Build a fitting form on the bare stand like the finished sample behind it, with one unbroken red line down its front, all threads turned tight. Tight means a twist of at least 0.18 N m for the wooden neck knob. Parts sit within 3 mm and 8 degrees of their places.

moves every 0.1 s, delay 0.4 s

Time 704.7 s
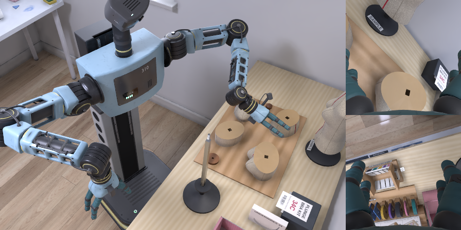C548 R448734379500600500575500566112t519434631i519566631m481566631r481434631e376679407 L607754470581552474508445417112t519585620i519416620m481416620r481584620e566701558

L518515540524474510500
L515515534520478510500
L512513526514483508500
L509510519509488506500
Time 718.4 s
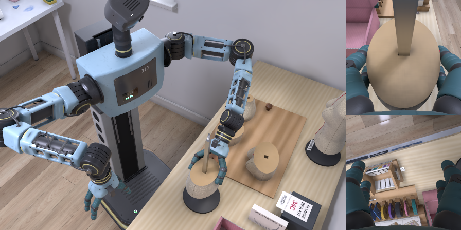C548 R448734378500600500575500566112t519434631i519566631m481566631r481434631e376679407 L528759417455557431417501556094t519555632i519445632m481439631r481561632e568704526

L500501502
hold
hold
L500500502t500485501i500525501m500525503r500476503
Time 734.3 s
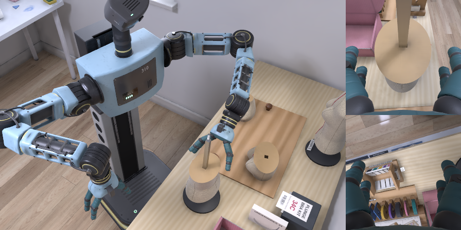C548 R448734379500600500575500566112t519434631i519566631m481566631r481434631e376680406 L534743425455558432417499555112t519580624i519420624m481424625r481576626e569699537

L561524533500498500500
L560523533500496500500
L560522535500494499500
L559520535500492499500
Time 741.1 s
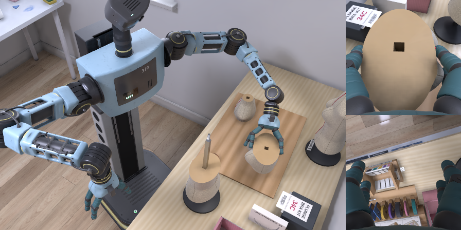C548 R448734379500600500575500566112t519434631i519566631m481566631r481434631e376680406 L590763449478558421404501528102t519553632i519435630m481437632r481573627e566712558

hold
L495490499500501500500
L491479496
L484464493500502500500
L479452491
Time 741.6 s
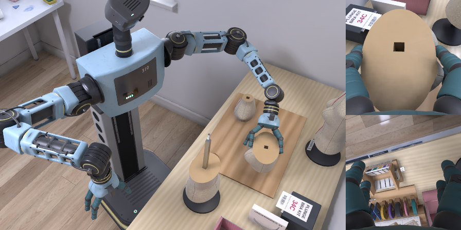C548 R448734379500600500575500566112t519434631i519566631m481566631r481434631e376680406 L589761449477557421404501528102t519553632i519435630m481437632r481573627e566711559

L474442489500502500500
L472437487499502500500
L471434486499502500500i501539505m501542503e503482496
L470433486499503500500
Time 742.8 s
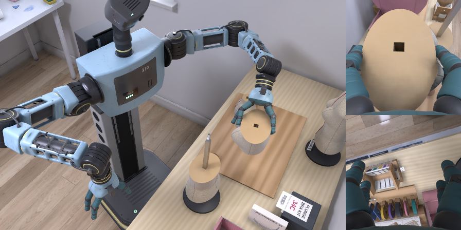C548 R448734379500600500575500566112t519434631i519566631m481566631r481434631e376679406 L569714439473558423406501533102t519553632i519435630m481437632r481573627e567699556

L460441481500505500500e496470465
L455448478500507500500
L448464476500510500500
L444480475499512500500
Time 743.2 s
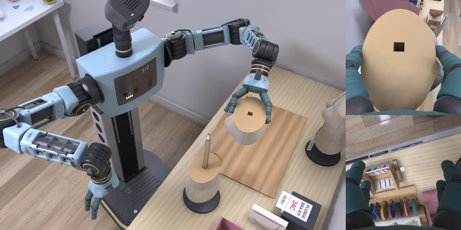C548 R448734379500600500575500566112t519434631i519566631m481566631r481434631e376680406 L559694434472558424406501535102t519553632i519435630m481437632r481573627e568692548

L447495477499512500500
L454503481499512501500
L465507486499509501500
L475506491499507500500
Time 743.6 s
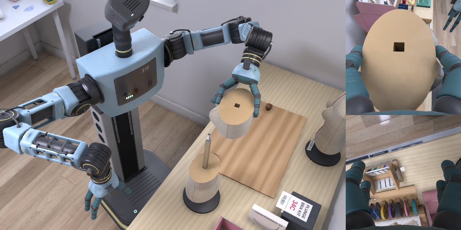C548 R448734379500600500575500566112t519434631i519566631m481566631r481434631e376680406 L545679427465559427410500543102t519553632i519435630m481437632r481572627e566683536

L486504496499504500500
L493501499
hold
hold
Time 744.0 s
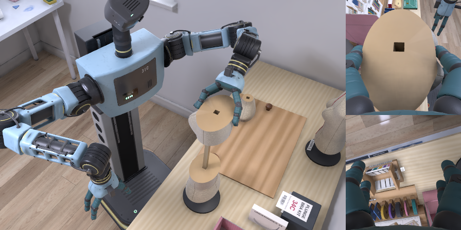C548 R448734378500600500575500566112t519434631i519566631m481566631r481434631e376680406 L530680420457558431415500553102t519553632i519435630m481437632r481572627e565682527

Li501537504m501541503r501458507
hold
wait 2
L500499503
hold
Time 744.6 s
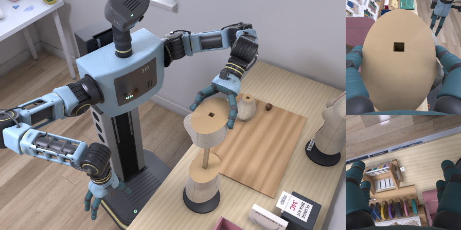C548 R448734378500600500575500566112t519434631i519566631m481566631r481434631e376680406 L528680419455558432417501556102t519553632i519435630m481437632r481572627e565682524

hold
L500499503
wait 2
L500499502
hold
L500501502500500500500
L499505502501500500500t500469499i501537505m501542503r501459507e500499501
L499509502
L499511502
L500513502
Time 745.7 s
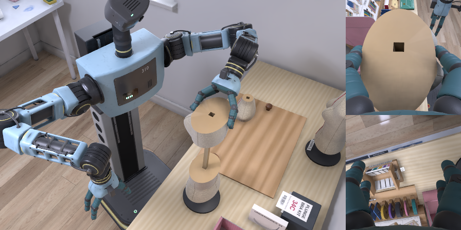C548 R448734378500600500575500566112t519434631i519566631m481566631r481434631e376680406 L528681419455558432417501556102t519553632i519435630m481437632r481572627e565682525

L500513502
L500514502
L500514502
L500514502
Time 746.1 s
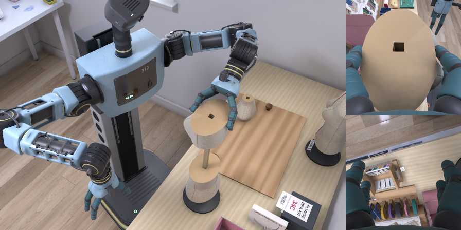C548 R448734378500600500575500566112t519434631i519566631m481566631r481434631e376680406 L528682419455559433417500556102t519553632i519435630m481437632r481572627e565682525

L499514502
L500513502
L500513502i501537505m501541503r501459507
L500510502
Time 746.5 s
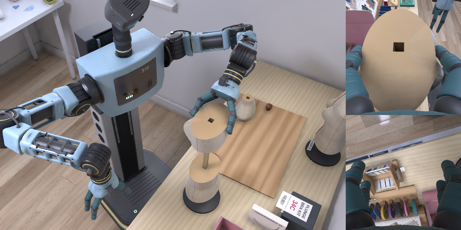C548 R448734378500600500575500566112t519434631i519566631m481566631r481434631e376680406 L528688419455559433417500556102t519553632i519435630m481437632r481572627e566684526

L499506502
Li501537505m501541503r501460507
hold
hold
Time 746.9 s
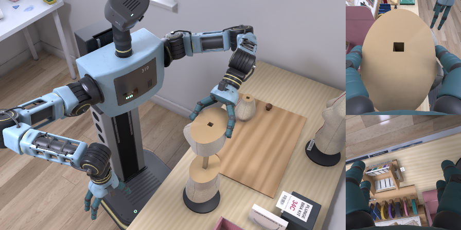C548 R448734378500600500575500566112t519434631i519566631m481566631r481434631e376680406 L528692419455559433417500556102t519553632i519435630m481437632r481572627e567687527

L500499502
hold
L500504502i501537505m501541503r501460507
L500513502i501536505m501541503r501460507
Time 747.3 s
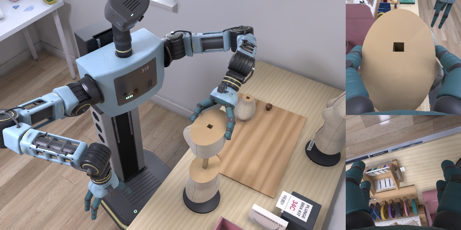C548 R448734378500600500575500566112t519434631i519566631m481566631r481434631e376680406 L528694419455559433417500556102t519553632i519435630m481437632r481572627e567687528

L500526502i501536505m501541503r501460507e502507503
L500538502i501536505m501541503r501460507
L500549502i501537505m501541503r501460507
L500556502i501537505m501541503r501461507
L500557502i501537505m501541503r501461507
L499554502i501536505m501541503r501461507
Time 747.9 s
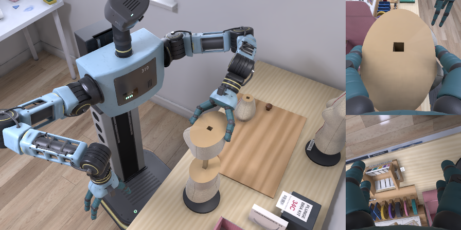C548 R448734378500600500575500566112t519434631i519566631m481566631r481434631e376680406 L528698419455559433417500556102t519552632i519435630m481437632r481572627e567689528

L499547502t499469499i501536505m501541503r501461507
L499537502i501536505m501541503r501461507e501512502
L500527502i501536505m501541503r501461507
L500519502i501537505m501541503r501461507
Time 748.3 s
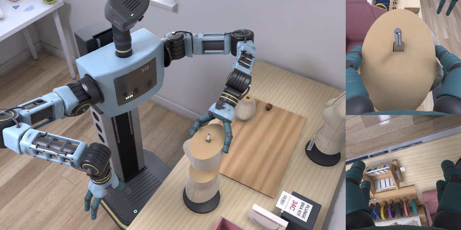C548 R448734378500600500575500566112t519434631i519566631m481566631r481434631e376680406 L528714419455559433417500556102t519552632i519435630m481437631r481572627e569695531

L500512502i501537505m501541503r501461507
L499507502i501536505m501541503r501461507
Li501536505m501541503r501461507
Li501536505m501541503r501462507
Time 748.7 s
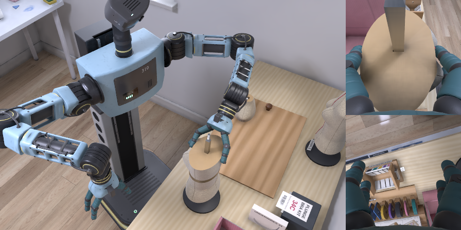C548 R448734378500600500575500566112t519434631i519566631m481566631r481434631e376680406 L528727419455559433417500556102t519552632i519434630m481437631r481572627e569700531

Li501537505m501541503r501462507
Li501537505m501541503r501462507
Li501537505m501541503r501462507
Lt500484502i501518505m501521505r501481506
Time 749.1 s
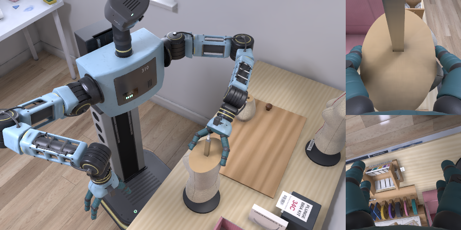C548 R448734379500600500575500566112t519434631i519566631m481566631r481434631e376680406 L528730419455559433417500556102t519552632i519434630m481436631r481572627e569701532

L500499501t500499500i500499500m500500501r500499500
L501494503t500502500i500498500m500498500r500502499
L503485506t500504500i500497499m500496498r500504497
L508476514t500515498i500493496m500491494r500512493
L516471527t500527490i500487492m500481488r500520487
L524475540t500522490i500489493m500487492r500516490
L530484551501498499500t500512493i500494496m500493496r500506496
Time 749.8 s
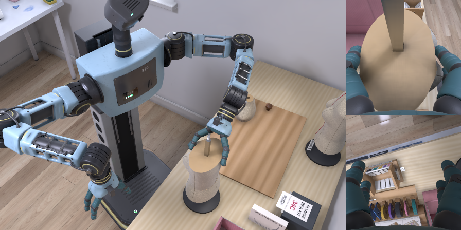C548 R448734378500600500575500566112t519434631i519566631m481566631r481434631e376680406 L528730420455559433417500556107t519554631i519431629m481434631r481573626e569701532

L532497557501497499500r500497502
L532510560502496499500r500492505
L531520562503496499500r500492505
L530525562504496499500
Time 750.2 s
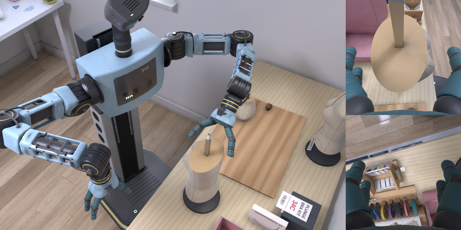C548 R448734378500600500575500566112t519434631i519566631m481566631r481434631e376680406 L532723426455559433417500555112t519577625i519422624m481420623r481588617e569699538

L529527562504496498500
L529528561504497498500r500498501
L529528562504497498500
L530529562504497498500
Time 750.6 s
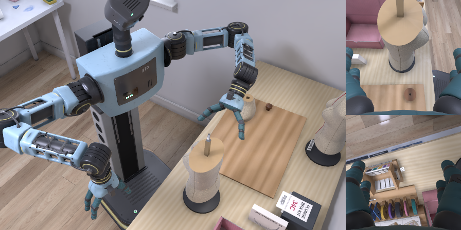C548 R448734379500600500575500566112t519434631i519566631m481566631r481434631e376680406 L541723441458560431415501552112t519580622i519420622m481420622r481585620e567701557

L530528562504497498500e469499541
L530528561505498498500e470500535
L530528561505498498500e471500531
L530527562505498498500e472499526
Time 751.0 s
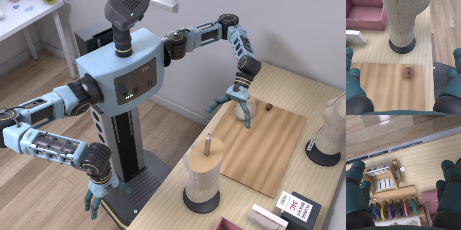C548 R448734379500600500575500566112t519434631i519566631m481566631r481434631e376679406 L550731460462563432413500549112t519580622i519420622m481420622r481581622e559702575

L530527562505498498500e473498523
L530526563505498498500e476499519
L530526563505498498500e478499516
L530525563505498498500e482501513
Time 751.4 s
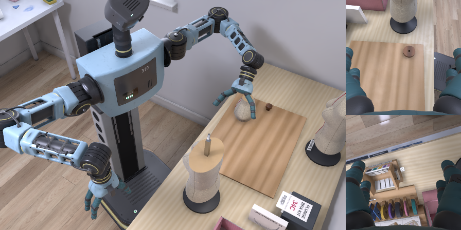C548 R448734379500600500575500566112t519434631i519566631m481566631r481434631e376680406 L561741481466566433411500546112t519580622i519420622m481420622r481580622e549702588

L530525563505498498500
L531524563505497498500
L531523563505497498500
L530522561505497498500
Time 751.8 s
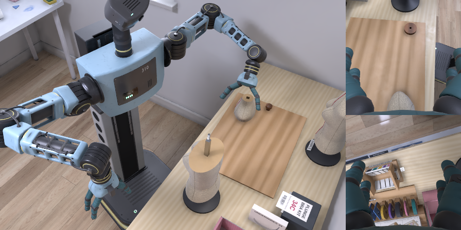C548 R448734379500600500575500566112t519434631i519566631m481566631r481434631e376679406 L571749500469570436410500544112t519580622i519420622m481420622r481580622e540702595

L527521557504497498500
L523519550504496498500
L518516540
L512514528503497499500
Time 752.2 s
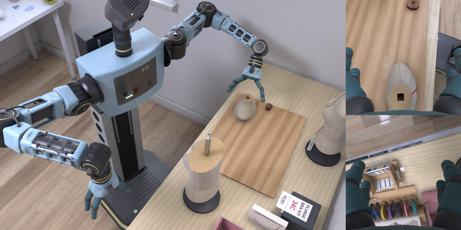C548 R448734379500600500575500566112t519434631i519566631m481566631r481434631e376679406 L581757519472573438409500541112t519580622i519420622m481420622r481580622e536702598

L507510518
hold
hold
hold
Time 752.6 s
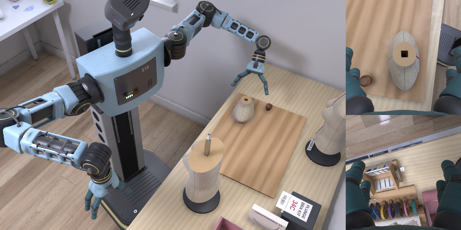C548 R448734379500600500575500566112t519434631i519566631m481566631r481434631e376679406 L589763536475576439408500538112t519580622i519420622m481420622r481580622e535701598

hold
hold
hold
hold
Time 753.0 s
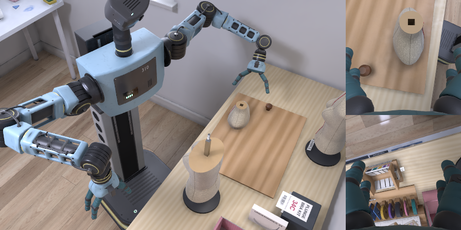C548 R448734379500600500575500566112t519434631i519566631m481566631r481434631e376679406 L591766540476577440407500537112t519580622i519420622m481420622r481580622e535702598

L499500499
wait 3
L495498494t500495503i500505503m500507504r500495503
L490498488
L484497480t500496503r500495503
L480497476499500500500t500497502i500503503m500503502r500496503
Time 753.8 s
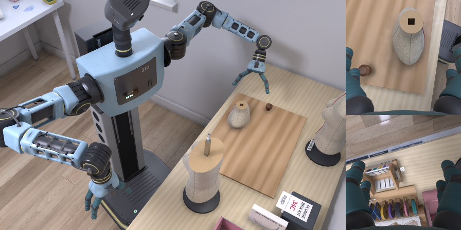C548 R448734379500600500575500566112t519434631i519566631m481566631r481434631e376679406 L591766540476577441407500537112t519580622i519420622m481420622r481580622e535701598

L479496475i500504502m500505502r500496502
L480496477t500490505i500517507m500518507r500483507
L485498482t500497501i500505502m500505502r500495502
L489501487t500491504i500514505m500513505r500486505
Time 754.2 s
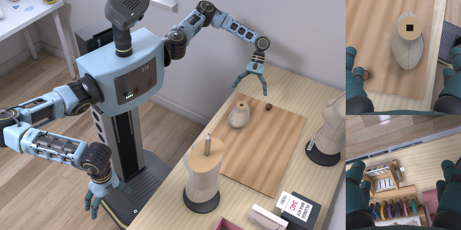C548 R448734379500600500575500566112t519434631i519566631m481566631r481434631e376679406 L589766537476577441407500537112t519575625i519424625m481425626r481576625e535701598

Lt500505498i500493497m500491496r500508497
hold
hold
Li500495498
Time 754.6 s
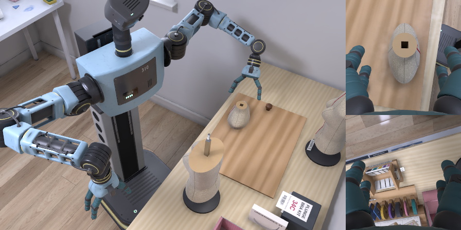C548 R448734379500600500575500566112t519434631i519566631m481566631r481434631e376679406 L583765529476577440407500537112t519569629i519434629m481436630r481566630e533700599

hold
hold
L498508498t500494503i500503502m500502502r500495503e501505500
L496517495
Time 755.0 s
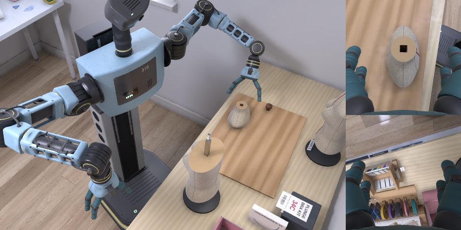C548 R448734379500600500575500566112t519434631i519566631m481566631r481434631e376679406 L582765527476576440407500537112t519573627i519428627m481428627r481572627e533700599

L495525491i500504502r500494503
L495529490500501499500t500496502i500504502m500504502r500494502
L494531490t500497502i500504503m500505503r500495502
L494531490t500497501i500503502r500496501
L494528490501500500500t500494501i500504502m500504502r500494501
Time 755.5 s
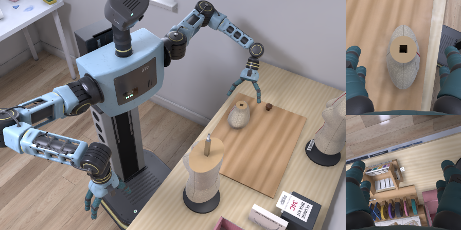C548 R448734379500600500575500566112t519434631i519566631m481566631r481434631e376679406 L581768526476576440407500537112t519569629i519429628m481429628r481570629e533701599

L495525491t500495500i500506501m500505501
L496520493t500495500m500506500r500495500
L497516495t500496500i500505500r500496500
Lt500496500i500504500m500504500r500496500
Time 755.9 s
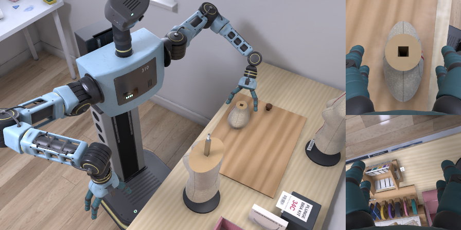C548 R448734379500600500575500566112t519434631i519566631m481566631r481434631e376679406 L580778523476576440407500538112t519565631i519433631m481433631r481564631e537702597

Lt500496500i500504500m500505500r500496500
Lt500496500i500504500m500505500r500496500
L499500500t500496500i500504500m500505500r500496500
Lt500496500i500504500m500504500r500496500
